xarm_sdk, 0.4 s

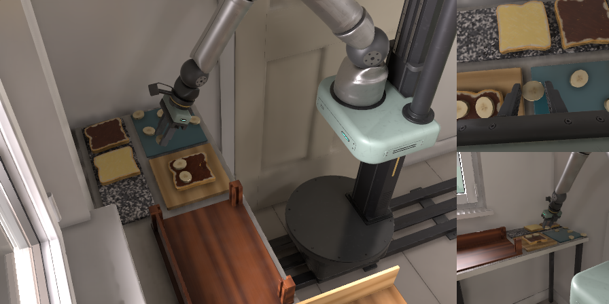R 632 -73 68, 50 0 -87, 0 -100 0, 38. Base. Camera 840 1005 1118, -25 -65 -72, -93 36 -1
arm.set_servo_cartesian([632.3, -72.5, 68.0, -179.8, -29.8, -0.2])
arm.set_gripper_position(291)
base.move(0.0, 0.0, 0.0)

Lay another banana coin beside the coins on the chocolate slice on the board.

arm.set_servo_cartesian([587.2, 12.6, 72.3, -179.8, -29.7, -0.1])
arm.set_gripper_position(289)
